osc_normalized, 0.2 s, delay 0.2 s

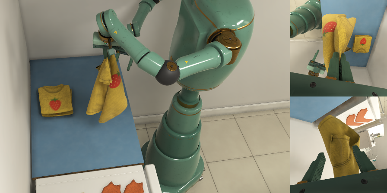R 380 -63 361, 40 79 -47, -89 46 1, 60. L 487 127 610, -4 -20 -98, 98 -21 0, 3. Base. Camera 676 1267 1620, -22 -65 -73, -97 21 10

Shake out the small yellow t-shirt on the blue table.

[0.000, 0.000, 0.000, 0.000, 0.000, 0.000, -0.10, 0.005, 0.011, 0.000, -0.014, -0.019, -0.159, 1.00, 0.000, 0.000, 0.000]
